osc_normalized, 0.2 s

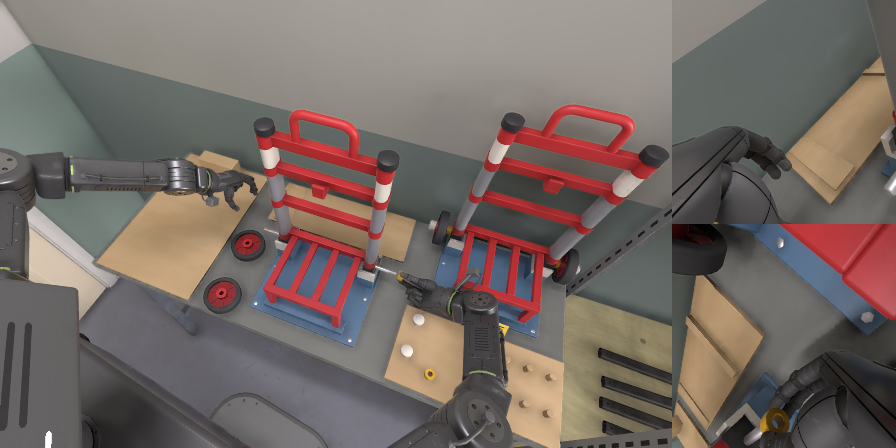R 590 -185 75, 2 100 8, 25 7 -96, 16, tips 13 22 104, 20 51 106, 5 52 105, -8 36 47, -18 35 42. L 574 273 134, 8 -18 -98, -98 15 -11, 51, tips 13 -8 104, 20 -71 106, 5 -72 105, -9 -34 55, -18 -33 50. Base. Camera 162 -223 890, 50 27 -83, 47 -88 0

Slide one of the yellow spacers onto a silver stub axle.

[-0.001, 0.024, -0.006, 0.014, 0.005, -0.041, 0.98, 0.000, 0.000, 0.000, 0.000, 0.000, 0.000, 0.000, 0.000, 0.000, 0.000, 0.000, 0.000, 0.000, 0.000, 0.000, 0.000, 0.000, 0.000, 0.000, 0.000, 0.000, -0.27, 0.000, 0.000, 0.000, 0.000, 0.000, 0.000, 0.000, 0.000, 0.000, 0.000, 0.000, 0.000, 0.000, 0.000, 0.000, 0.000, 0.000, 0.000]
